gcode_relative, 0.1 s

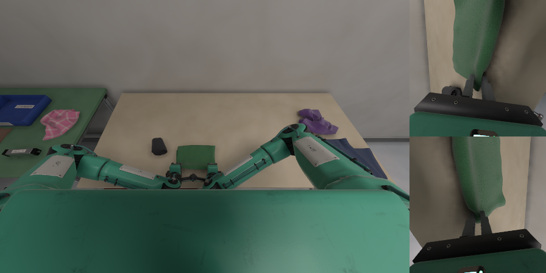R 387 -36 827, 72 -1 -70, 70 -1 72, 13. L 388 138 828, 71 -1 -70, -70 0 -71, 18. Base. Head 0 57. Camera 124 1 1549, 54 0 -84, 0 -100 0

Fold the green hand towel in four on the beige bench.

T1 G91 G1 X-6.6 Y0.5 Z1.1 A0.0 B0.0 C0.0 S30.1
T2 G91 G1 X-6.6 Y0.3 Z2.0 A0.0 B0.0 C0.0 S30.3
